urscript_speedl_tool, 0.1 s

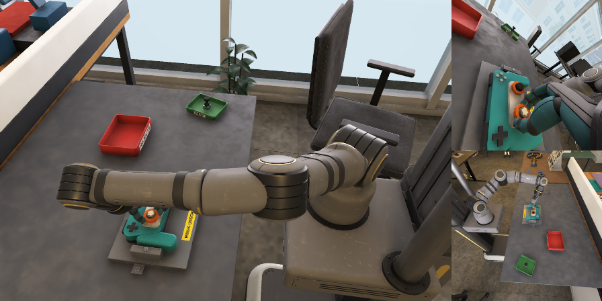R -157 618 434, 0 100 0, 76 0 65, 25, tips 13 21 104, 20 59 105, 6 59 105. Base. Camera 1560, 1 70 72, 100 -1 0

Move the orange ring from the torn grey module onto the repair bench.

speedl(in_tool([0.000, 0.000, 0.000, 0.00, -0.01, -1.75]), a=5)
rq_move(221)
set_thumb([0.000, 0.000, 0.000])
set_index([0.000, 0.000, 0.000])
set_middle([0.000, 0.000, 0.000])
set_base([0.000, 0.000, 0.00])
